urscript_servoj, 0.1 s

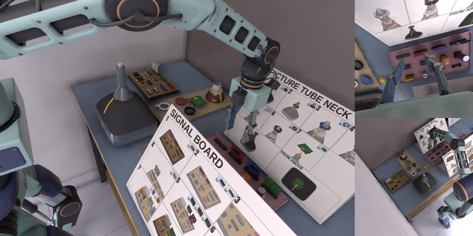R joints 31 67 32 61 -33 59 -1, 664 -172 120, 4 0 -100, 3 -100 0, 60. Torso joints 423. Base. Camera 182 -526 624, 43 64 -64, 86 -51 6
servoj([0.5361, 1.1608, 0.5529, 1.0593, -0.5795, 1.0262, -0.0207])
rq_move(143)
set_torso([0.423])
set_base([0.000, 0.000, 0.0000])

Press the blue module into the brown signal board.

servoj([0.5360, 1.1602, 0.5522, 1.0601, -0.5795, 1.0254, -0.0193])
